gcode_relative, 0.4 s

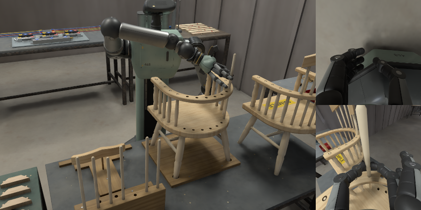R 536 288 1083, 42 83 -38, 89 -45 0, 7, tips 0 -14 144, 23 80 144, 0 10 146, -23 78 145. L -140 295 212, 0 -2 -100, 100 1 0, 20, tips 0 20 145, 23 -18 146, 0 -18 146, -23 -18 146. Base. Camera 1656 -192 1566, -87 12 -48, 12 99 3

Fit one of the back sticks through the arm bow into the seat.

T1 G91 G1 X0.0 Y0.2 Z-10.8 A0.0 B0.0 C0.0 S8.6
T1 M100 (thumb) 0.0 -9.6 3.5
T1 M100 (middle) 0.0 13.4 5.5
T2 G91 G1 X0.0 Y0.0 Z0.0 A0.0 B0.0 C0.0 S20.3
